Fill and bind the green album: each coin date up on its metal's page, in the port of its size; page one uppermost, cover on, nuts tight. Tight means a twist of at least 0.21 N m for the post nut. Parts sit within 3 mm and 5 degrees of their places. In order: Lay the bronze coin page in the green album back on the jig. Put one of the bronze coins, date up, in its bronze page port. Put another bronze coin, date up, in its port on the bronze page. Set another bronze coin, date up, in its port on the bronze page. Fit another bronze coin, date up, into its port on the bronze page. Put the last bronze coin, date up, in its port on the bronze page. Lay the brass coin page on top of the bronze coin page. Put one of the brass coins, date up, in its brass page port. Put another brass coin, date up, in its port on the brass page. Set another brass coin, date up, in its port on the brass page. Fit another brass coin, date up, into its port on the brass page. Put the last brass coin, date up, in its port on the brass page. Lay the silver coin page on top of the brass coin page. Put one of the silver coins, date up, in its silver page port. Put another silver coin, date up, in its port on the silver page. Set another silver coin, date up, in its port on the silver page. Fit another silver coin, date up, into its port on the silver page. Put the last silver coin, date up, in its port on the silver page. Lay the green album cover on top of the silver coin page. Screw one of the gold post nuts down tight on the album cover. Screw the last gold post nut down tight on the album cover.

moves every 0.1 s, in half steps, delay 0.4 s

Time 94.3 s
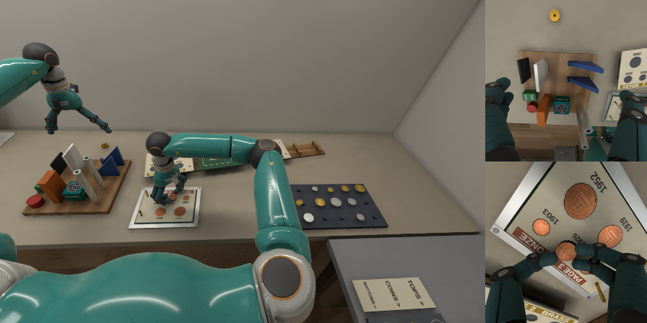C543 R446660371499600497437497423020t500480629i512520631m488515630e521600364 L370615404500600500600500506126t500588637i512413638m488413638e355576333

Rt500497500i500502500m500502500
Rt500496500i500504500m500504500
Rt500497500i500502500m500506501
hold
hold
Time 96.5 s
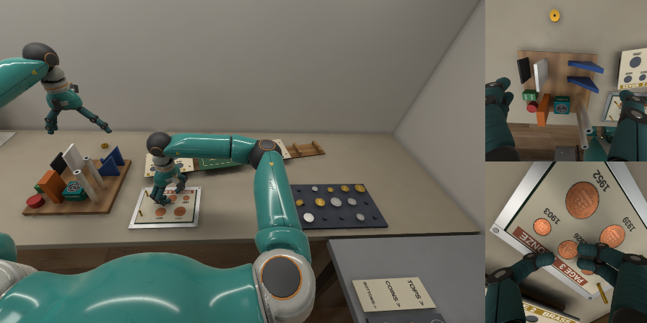C543 R447660371499600497437497423029t500476629i512523631m488522630e521601364 L370615404500600500600500506126t500588638i512413638m488413638e355576333

R575456504e573470492 L603500511500542500500
R593468504 L614500512500550500500
R602480504 L614500512500554500500
R605490504 L612502514499558498500
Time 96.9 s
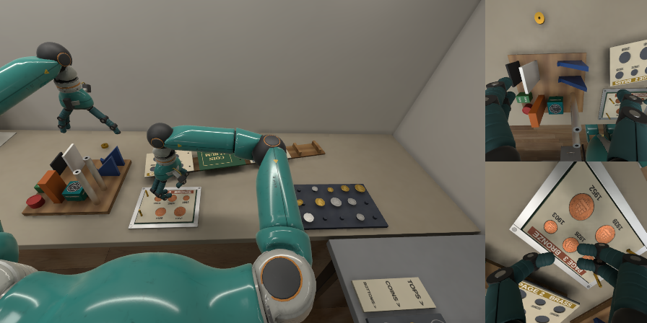C543 R450651371499600498437497423029t500476629i512523631m488522630e523596364 L381615405500600500600500495126t500586639i512415640m488415640e358575335

R603494506502500499500 L612504514499558498500
R605498504 L612512514500558500500
R605500504 L610520513502560499500e575502528
R605500504 L603540511502558499500e568512526
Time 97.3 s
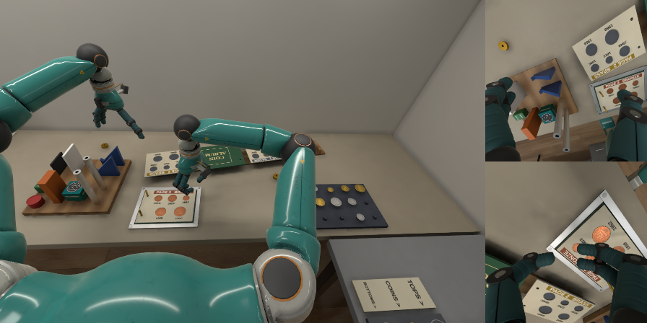C543 R470645372499600498437497423029t500476629i512523631m488522630e541592361 L405615407500600500591500459126t500586639i512415640m488415640e369575342

R605500504 L591558511500556500500
R603500506502500499500 L569576509500550500500
R603502506 L548584506500544497500
R597500505e560486438 L525578502500534497500
